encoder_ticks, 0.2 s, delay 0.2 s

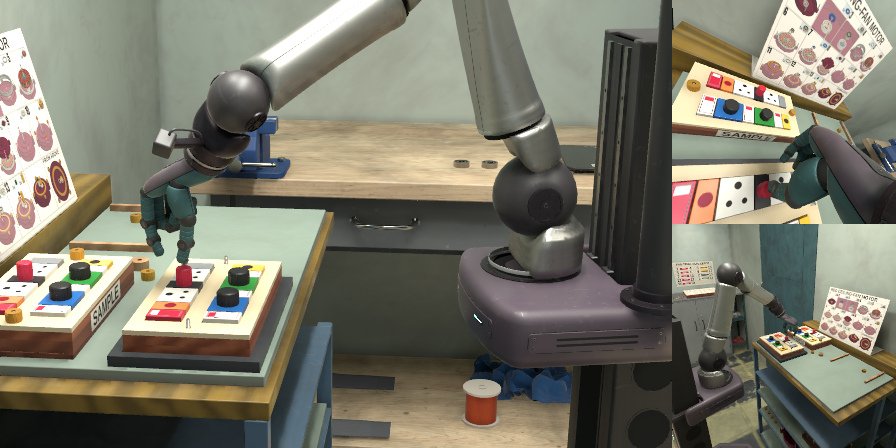R joints 1 20 18 101 -50 50 88, 562 29 105, 0 0 -100, 72 -69 0, 17, tips 17 24 125, 15 69 126, 7 44 74, -10 41 66, -22 39 60. Torso joints 623. Base. Camera 509 1387 547, -12 -95 -29, -99 12 0
2064,2277,2251,3192,1474,2621,3051,17,17,24,125,15,69,126,7,44,74,-10,41,66,-22,39,60,623,0,0,2048

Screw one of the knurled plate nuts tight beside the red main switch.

2063,2273,2251,3190,1475,2626,3049,17,15,25,125,15,69,125,6,44,74,-10,40,65,-21,39,59,623,0,0,2048
